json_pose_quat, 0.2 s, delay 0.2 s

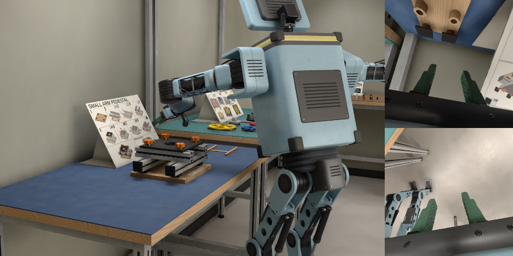R 300 -425 209, -1 -1 -100, 12 -99 0, 48. L 689 310 123, 72 44 -54, -52 86 0, 48. Base. Camera -1526 1314 525, 86 -47 -17, -48 -88 1
{"right": {"position": [0.300, -0.425, 0.209], "rotation": [0.002, 0.998, 0.060, -0.004], "gripper": 0.048}, "left": {"position": [0.689, 0.310, 0.123], "rotation": [0.461, -0.234, 0.846, 0.129], "gripper": 0.048}, "base": [0.000, 0.000, 0.000]}

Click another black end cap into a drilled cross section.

{"left": {"position": [0.744, 0.333, 0.072], "rotation": [0.465, -0.236, 0.843, 0.130]}}
